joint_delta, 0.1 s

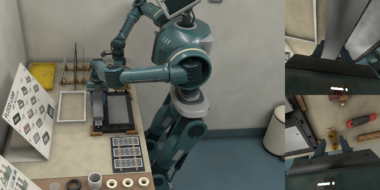R joints 81 73 -115 129 65 -66 62, 303 -292 85, 1 0 -100, -1 -100 0, 44. L joints 79 -8 -109 70 -99 85 -9, 420 -50 75, 2 26 -97, -100 -1 -2, 50. Torso joints 450. Base. Camera 428 1299 1124, -14 -79 -59, -99 13 7

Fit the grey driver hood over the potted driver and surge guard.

L499498500495502503497487 B500500500
